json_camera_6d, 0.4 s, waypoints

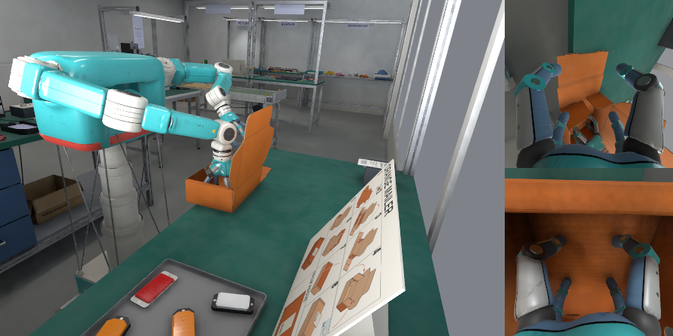R -103 85 1008, -5 93 37, -41 -36 84, 87, tips 0 -50 123, 49 0 123, 0 50 123, -50 0 123. L -55 -116 1264, 46 89 -2, 82 -42 40, 100, tips 0 57 123, 57 0 123, 0 -57 123, -57 0 124. Base. Camera 475, 5 -93 -37
{"right": {"position": [-0.103, 0.085, 1.008], "rotation": [-0.909, 0.114, -0.400, -0.413, -0.360, 0.836], "gripper": 0.087, "thumb": [0.000, -0.050, 0.123], "index": [0.049, 0.000, 0.123], "middle": [0.000, 0.050, 0.123], "ring": [-0.050, 0.000, 0.123]}, "left": {"position": [-0.055, -0.116, 1.264], "rotation": [-0.344, 0.199, 0.918, 0.818, -0.416, 0.397], "gripper": 0.100, "thumb": [0.000, 0.057, 0.123], "index": [0.057, 0.000, 0.123], "middle": [0.000, -0.057, 0.123], "ring": [-0.057, 0.000, 0.124]}, "base": [0.000, 0.000, 0.000]}

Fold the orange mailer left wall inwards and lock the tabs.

{"right": {"position": [-0.104, 0.095, 1.011], "rotation": [-0.909, 0.119, -0.399, -0.414, -0.352, 0.839], "gripper": 0.085, "thumb": [0.000, -0.049, 0.123], "index": [0.050, 0.000, 0.123], "middle": [0.000, 0.049, 0.123], "ring": [-0.050, 0.000, 0.123]}, "left": {"position": [-0.046, -0.098, 1.329], "rotation": [-0.314, 0.250, 0.916, 0.785, -0.474, 0.399], "gripper": 0.100, "thumb": [0.000, 0.057, 0.123], "index": [0.057, 0.000, 0.123], "middle": [0.000, -0.057, 0.123], "ring": [-0.057, 0.000, 0.124]}, "base": [0.000, 0.000, 0.000]}
